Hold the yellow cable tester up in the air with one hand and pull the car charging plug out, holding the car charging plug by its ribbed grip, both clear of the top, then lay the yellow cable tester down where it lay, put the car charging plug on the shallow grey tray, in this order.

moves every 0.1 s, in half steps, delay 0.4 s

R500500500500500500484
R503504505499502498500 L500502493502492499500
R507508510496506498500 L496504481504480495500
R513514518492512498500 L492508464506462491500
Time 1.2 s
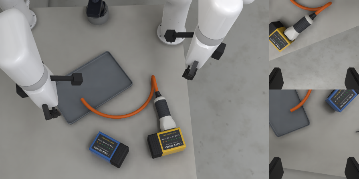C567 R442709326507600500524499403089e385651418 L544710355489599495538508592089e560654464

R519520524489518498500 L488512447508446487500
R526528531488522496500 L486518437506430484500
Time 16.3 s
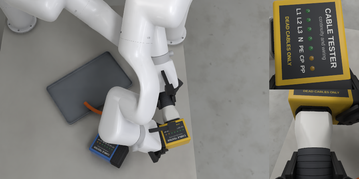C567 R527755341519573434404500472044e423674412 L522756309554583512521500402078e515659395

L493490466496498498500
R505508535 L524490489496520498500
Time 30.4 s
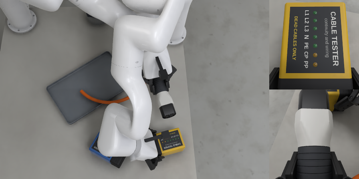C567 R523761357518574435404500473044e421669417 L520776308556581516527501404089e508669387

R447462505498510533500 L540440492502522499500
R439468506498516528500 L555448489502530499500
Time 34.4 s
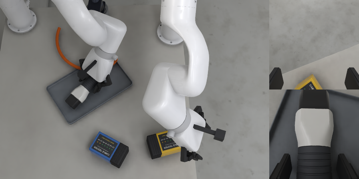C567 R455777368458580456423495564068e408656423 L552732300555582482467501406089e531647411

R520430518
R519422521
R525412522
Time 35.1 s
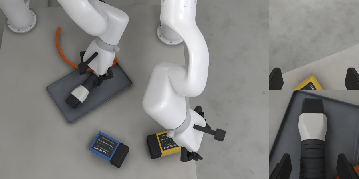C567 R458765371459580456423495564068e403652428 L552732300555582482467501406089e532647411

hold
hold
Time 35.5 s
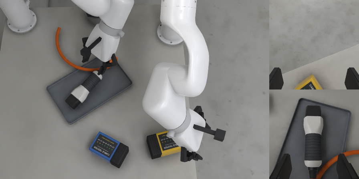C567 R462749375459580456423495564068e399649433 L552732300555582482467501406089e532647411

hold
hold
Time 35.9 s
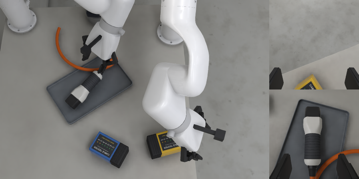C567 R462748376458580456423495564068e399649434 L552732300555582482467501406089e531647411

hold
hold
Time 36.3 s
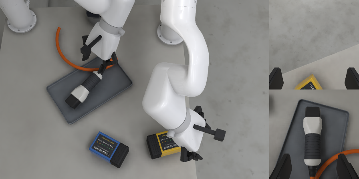C567 R462748376458580456423495564068e399649434 L552732300555582482467501406089e532647411

done
